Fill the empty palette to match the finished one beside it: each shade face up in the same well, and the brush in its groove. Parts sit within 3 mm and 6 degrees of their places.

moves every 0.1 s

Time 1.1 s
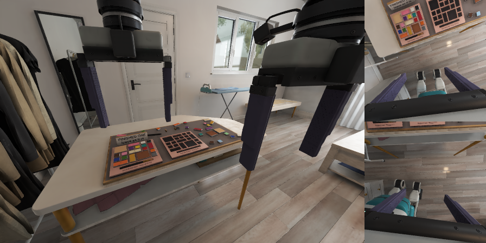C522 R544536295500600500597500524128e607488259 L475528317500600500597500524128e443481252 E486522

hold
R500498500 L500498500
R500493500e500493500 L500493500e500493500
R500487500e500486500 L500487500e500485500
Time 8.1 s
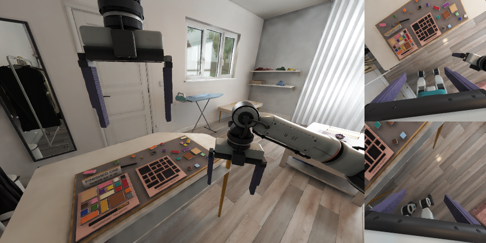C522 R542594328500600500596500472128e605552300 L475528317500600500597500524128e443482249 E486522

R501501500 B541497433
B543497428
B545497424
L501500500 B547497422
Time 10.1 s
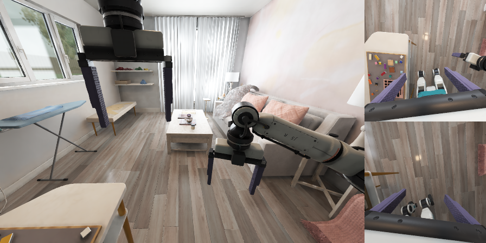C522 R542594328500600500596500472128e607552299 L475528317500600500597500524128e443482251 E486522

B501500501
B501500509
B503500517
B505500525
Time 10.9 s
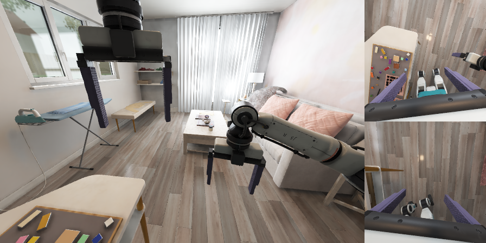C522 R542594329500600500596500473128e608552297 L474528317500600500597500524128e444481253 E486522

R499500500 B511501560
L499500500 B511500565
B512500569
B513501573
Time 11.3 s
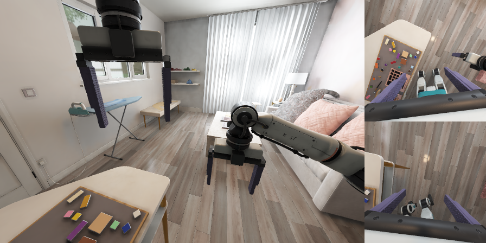C522 R541594329500600500596500473128e609552296 L474528317500600500597500524128e444481253 E486522

R499500500 B513501577
B514501579
B514501581
B514501582
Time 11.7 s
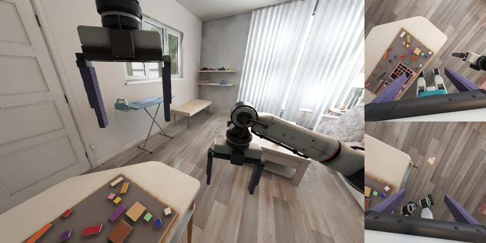C522 R541594328500600500596500473128e609552296 L474528317500600500597500524128e444481253 E486522

B514501582
B515501581
B514501579
B514501577
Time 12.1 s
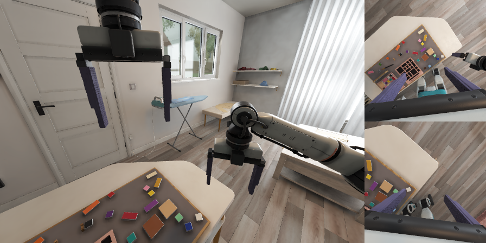C522 R541594328500600500596500473128e609552296 L474528317500600500597500524128e444481253 E486522

B513501574
B512501571
B511501566
B511501560
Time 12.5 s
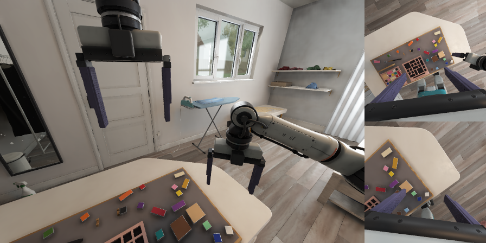C522 R541594329500600500596500473128e608552297 L474528317500600500597500524128e444481253 E486522

B510500554
B508500548
R501500500 B507500542
B506501534
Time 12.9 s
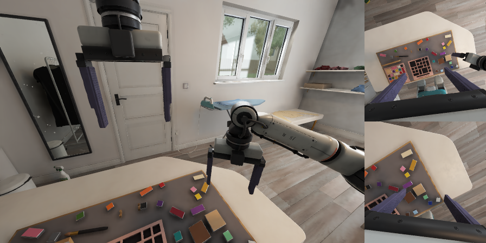C522 R541594329500600500596500473128e607552298 L474528317500600500597500524128e444481252 E486522

L501500500 B505500527
R501500500 B503500519
B502500511
R501500499
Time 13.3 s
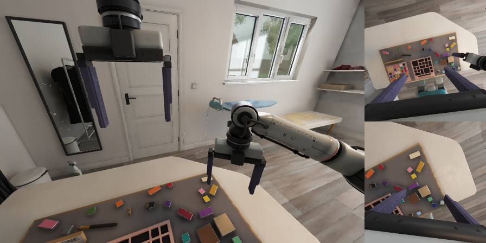C522 R542594329500600500596500473128e606552299 L475528317500600500597500524128e443481252 E486522

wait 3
L500500500
hold
hold
E503506
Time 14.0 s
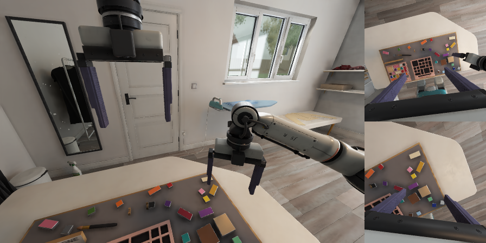C522 R542594328500600500596500473128e606552299 L475528317500600500597500524128e443481252 E486522

E514527
E530558
E543585
E548594
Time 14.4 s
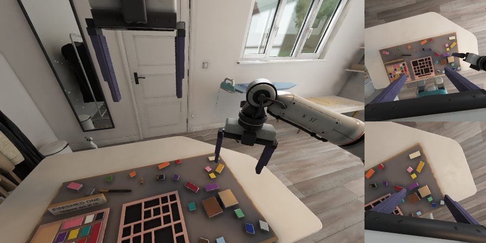C534 R552590325500600500593500464128e613547290 L484523320500600500599500515128e446477258 E491533

E542581
E527551
hold
hold
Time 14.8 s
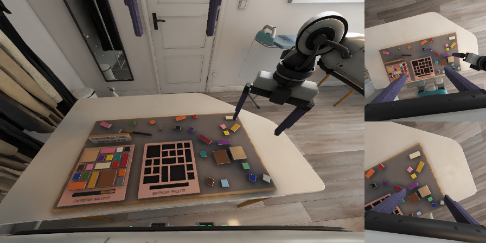C550 R565584319500600500587500451128e621542276 L496518324500600500600500501128e451472268 E500549

hold
hold
hold
hold
R502502496500500500460 L501502499500500500460
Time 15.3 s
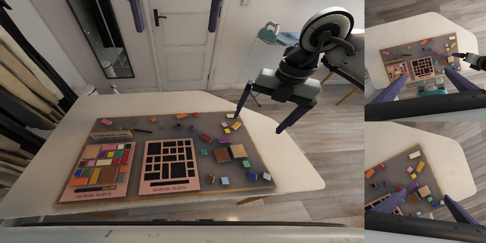C550 R565584319500600500587500451128e621542275 L497518324500600500600500500128e451471269 E500550

R504504490500500500460e507496491 L503505498500500500460e497501502
R507509482500500500460e513494483 L506511496500499500460e494502504
R510515475e517498476 L509519495e492503506
R514524467500501500460e520503467 L512528494500499500460e491503507
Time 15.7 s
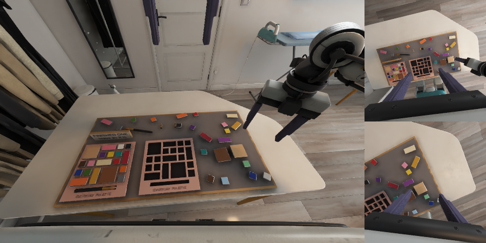C550 R569589310500600500587500451082e626540268 L500524322500600500600500501086e449472270 E500550

R516531462499501500460 L514537492500499500460e494502505
R517536460499501500462 L515545491500498500460e497502503
R517538460 L516550491e501503504
R515535464 L516555491500499499500e505505506
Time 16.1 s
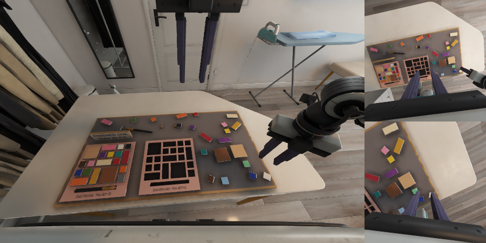C550 R576605293500600500586500449036e635541249 L507545318499600500600501503036e448473272 E500550

R512529471 L516558491500498499500e508507508
R508521480 L516561491e512510510
R505513488500501500500 L516563491500499500500e515514514
R502506495 L516565492500498500500e513522521
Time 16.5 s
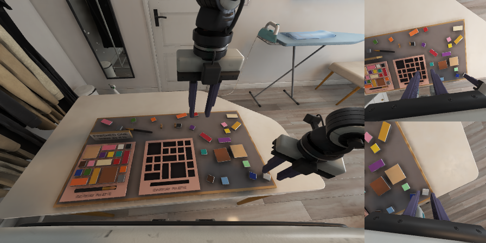C550 R579614285500600500586500449036e637539238 L514572315499600500600501506036e453478277 E500550

L516567491e510531528
R500500500 L515567491501499499500e509537530
L514563492501498499500e509541528
L513555493e507542525
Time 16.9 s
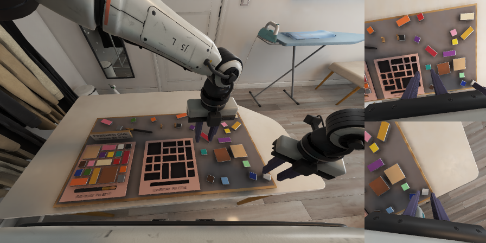C550 R579613285500600500586500449036e637539238 L520601311499600500600501509036e458494290 E500550

L510546495e504541522
L507532496e501533516
L504520497500499500500e501522509
L502509499e499510504
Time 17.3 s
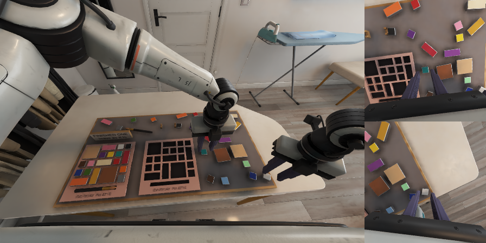C550 R579614285500600500586500449036e637539238 L523614309500600499600501510036e459508297 E500550

R500500500 Le499504502
hold
hold
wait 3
L500508501
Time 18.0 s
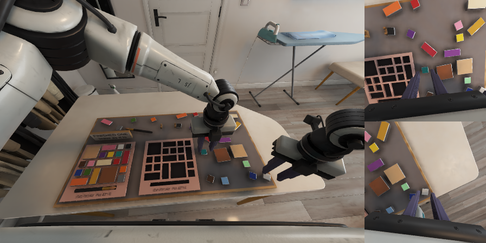C550 R579614285500600500586500449036e637539238 L523614309500600500600500510036e459510297 E500550

L500516502e500513504
L500518501e500516505
L500514501e498515505
L500510500
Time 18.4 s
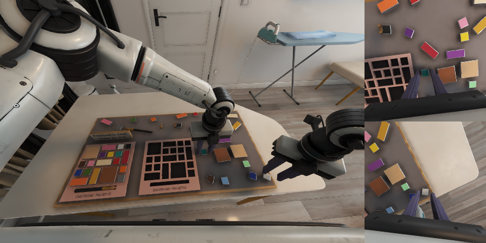C550 R579613285500600500586500449036e637539238 L523620310500600500600500510036e459516299 E500550

L500506500
L500503500
hold
hold
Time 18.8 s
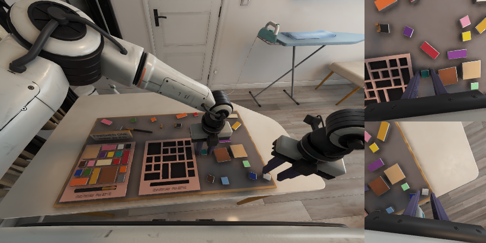C550 R579614285500600500586500449036e637539238 L523622310500600500600500510036e459517299 E500550

L500500500501500500483
hold
hold
hold
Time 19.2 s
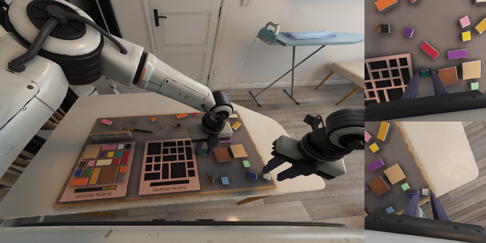C550 R579614285500600500586500449036e637539238 L523622310500600501600500510028e459517299 E500550

hold
hold
L500499500
L500494500499500500493
L499488500500500500504
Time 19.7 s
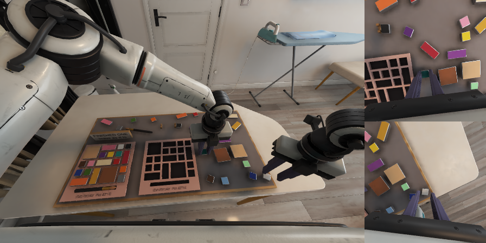C550 R579614285500600500586500449036e637539238 L523621310500600500600500510024e459516299 E500550

L496485501
L491485501500500500500
L483489501
L476494502499501500500
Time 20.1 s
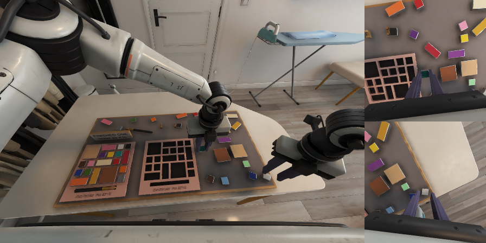C550 R579614285500600500586500449036e637539238 L519615310500600500600500510024e454512299 E500550

L468498503
L464500503
L466502502e473492499
L472503502e479493498
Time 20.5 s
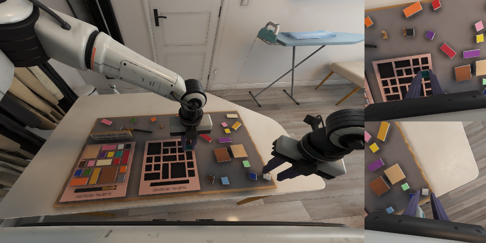C550 R579614285500600500586500449036e637539238 L505615311500600500600500509024e441509299 E500550

L481503502
L488503501
L494502501
hold
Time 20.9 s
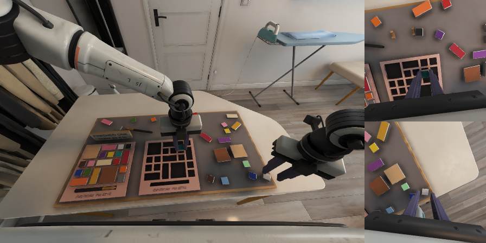C550 R579614285500600500586500449036e637539238 L499616312500600500600500509024e436508299 E500550

L500500500
L500500499500501500500
hold
hold
hold
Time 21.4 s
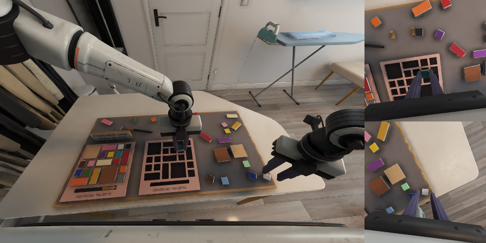C550 R579614285500600500586500449036e637539238 L498616311500600500600500508024e436508299 E500550

R500507500500496500500 L500503501
R500514499500493501500 L500506501
R501516499500494501500 L500508500
R501514499500498500500 L500507499
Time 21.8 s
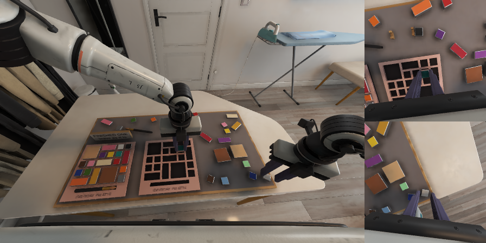C550 R579618285499600500589500455036e637540238 L498618312500600500600500508024e437510299 E500550

R500510500 L500507500
R499506501 L500507500
L500505500
hold
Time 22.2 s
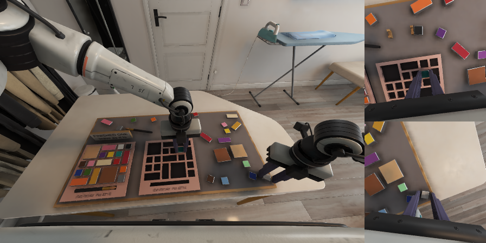C550 R579621285500600500589500455036e637541239 L498621312500600500600500508024e437511300 E500550

hold
R501500500500500500483 L500502500500500500510
L500502500500500500508
hold
hold
